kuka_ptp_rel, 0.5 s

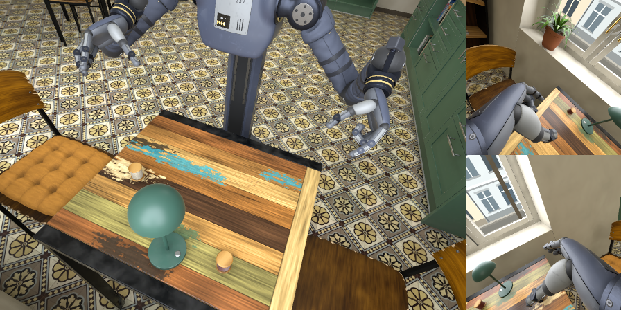R joints 39 36 -28 137 18 -90 107, 536 -143 1053, 57 62 -54, 76 -65 6, 96, tips 15 -12 123, 21 106 124, 4 106 125, -13 107 122, -28 104 102. L joints -5 44 39 126 57 -79 82, 475 426 1007, 60 -61 -52, -60 -77 22, 46, tips 15 -5 125, 15 -88 126, 6 -43 74, -10 -40 66, -21 -39 59. Torso joints 630. Camera 959 320 1374, -65 -20 -74, -38 92 9

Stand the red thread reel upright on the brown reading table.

L: PTP_REL {A1 11.70, A2 -5.07, A3 -25.84, A4 -9.18, A5 -22.00, A6 12.45, A7 3.12}
L: GRIP(47.3)
L: SET_thumb({thumb_x -0.1, thumb_y 4.8, thumb_z -1.7})
L: SET_index({index_x 0.5, index_y -4.9, index_z -1.7})
L: SET_middle({middle_x 0.0, middle_y 0.2, middle_z 1.1})
L: SET_ring({ring_x 0.1, ring_y -0.4, ring_z 1.8})
L: SET_little({little_x 0.0, little_y -0.1, little_z 0.6})
